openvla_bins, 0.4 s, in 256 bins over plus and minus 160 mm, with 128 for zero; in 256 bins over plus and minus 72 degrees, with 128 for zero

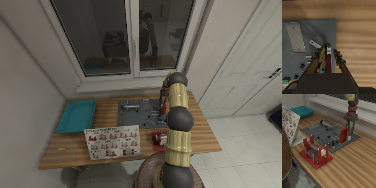R 239 89 1249, -1 67 74, 99 -7 8, 34. Base. Camera 1089, 0 -67 -74

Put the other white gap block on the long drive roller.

128 132 131 128 128 128 65 128 128 128
